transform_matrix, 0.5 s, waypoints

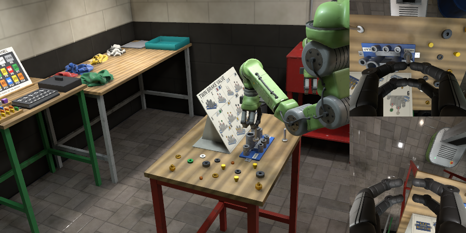R 266 -491 127, 0 0 -100, -29 96 0, 16, tips 19 -16 131, 18 16 131, -18 16 131, -18 -17 131. L 395 -3 140, -1 1 -100, -1 100 1, 4, tips 18 11 131, 18 -9 131, -18 -6 129, -18 6 129. Base. Camera -116 1402 882, 49 -77 -41, -86 -50 -9
right matrix: -0.958 -0.287 0.002 0.266 -0.287 0.958 0.002 -0.491 -0.002 0.001 -1.000 0.127; gripper: 0.016; thumb: 0.019 -0.016 0.131; index: 0.018 0.016 0.131; middle: -0.018 0.016 0.131; ring: -0.018 -0.017 0.131
left matrix: -1.000 -0.008 -0.006 0.395 -0.008 1.000 0.008 -0.003 0.006 0.008 -1.000 0.140; gripper: 0.004; thumb: 0.018 0.011 0.131; index: 0.018 -0.009 0.131; middle: -0.018 -0.006 0.129; ring: -0.018 0.006 0.129
base: 0.000 0.000 0.000

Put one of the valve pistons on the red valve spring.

right thumb: 0.019 -0.016 0.130; index: 0.018 0.016 0.130; middle: -0.018 0.017 0.131; ring: -0.018 -0.017 0.130
left matrix: -1.000 -0.008 0.000 0.434 -0.008 1.000 0.001 -0.047 0.000 0.001 -1.000 0.151; gripper: 0.000; thumb: 0.018 0.006 0.128; index: 0.018 -0.002 0.127; middle: -0.018 -0.002 0.127; ring: -0.018 0.002 0.127
